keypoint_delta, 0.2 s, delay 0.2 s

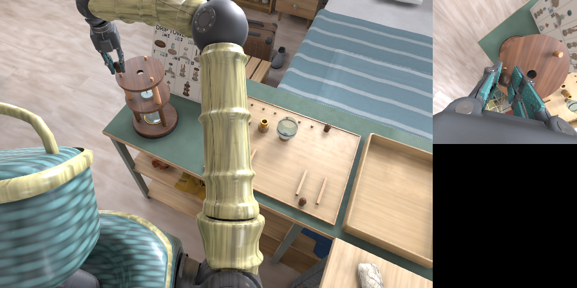R -372 711 805, 1 100 -1, 98 0 22, 23. Camera 1065, -2 84 55, 100 2 0

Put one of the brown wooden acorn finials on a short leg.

R501504498520501509474501499
